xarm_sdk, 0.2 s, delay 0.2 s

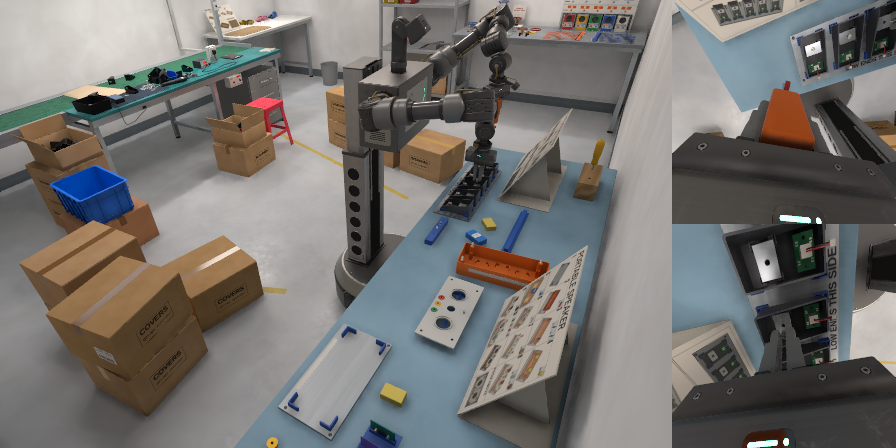R 426 -32 72, 0 -1 -100, -100 3 0, 8. L 390 236 245, 0 0 -100, -55 -83 0, 42. Base. Camera 765 -1593 931, -46 68 -57, 85 52 -6
right.set_servo_cartesian([426.4, -32.0, 72.0, -179.8, -0.3, -91.5])
right.set_gripper_position(61)
left.set_servo_cartesian([390.1, 236.3, 244.6, 179.9, -0.1, -33.4])
left.set_gripper_position(323)
base.move(0.0, 0.0, 0.0)

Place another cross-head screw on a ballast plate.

right.set_servo_cartesian([426.7, -33.4, 53.2, -179.8, -0.4, -91.5])
right.set_gripper_position(0)
left.set_servo_cartesian([390.1, 236.0, 245.6, 179.9, -0.1, -33.4])
left.set_gripper_position(246)
